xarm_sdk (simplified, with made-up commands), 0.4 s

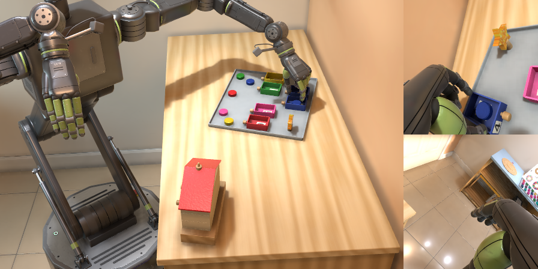R 472 -160 360, -1 0 -100, 94 -34 -1, 96, tips 15 -12 123, 21 106 124, 4 106 125, -13 107 122, -28 104 102. L 395 636 55, 5 9 -99, -100 6 -4, 33, tips 15 -14 124, 15 -80 125, 7 -43 68, -10 -41 60, -22 -40 54. Base. Camera 1395 -447 1000, -66 45 -61, 59 81 -4
right.set_servo_cartesian([472.3, -160.4, 360.1, -179.7, 0.1, 70.2])
right.set_gripper_position(850)
right.move_thumb(15.0, -12.0, 123.1)
right.move_index(21.1, 105.6, 124.2)
right.move_middle(4.0, 106.3, 125.3)
right.move_ring(-12.5, 106.7, 121.6)
right.move_little(-28.1, 104.4, 102.2)
left.set_servo_cartesian([395.3, 636.2, 54.9, -177.5, 5.3, -93.4])
left.set_gripper_position(290)
left.move_thumb(14.9, -14.0, 124.1)
left.move_index(15.1, -80.1, 125.3)
left.move_middle(6.7, -43.5, 68.3)
left.move_ring(-9.8, -40.6, 59.7)
left.move_little(-21.9, -40.3, 54.3)
base.move(0.0, 0.0, 0.0)

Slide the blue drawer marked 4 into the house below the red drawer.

right.set_servo_cartesian([472.2, -160.3, 360.2, -179.7, 0.1, 70.2])
left.set_servo_cartesian([384.2, 628.6, 56.9, -174.5, 21.9, -115.2])
left.set_gripper_position(317)
left.move_thumb(15.0, -11.6, 124.0)
left.move_index(15.2, -81.9, 125.2)
left.move_middle(5.7, -43.5, 73.3)
left.move_ring(-9.7, -40.3, 65.2)
left.move_little(-20.9, -39.5, 58.9)
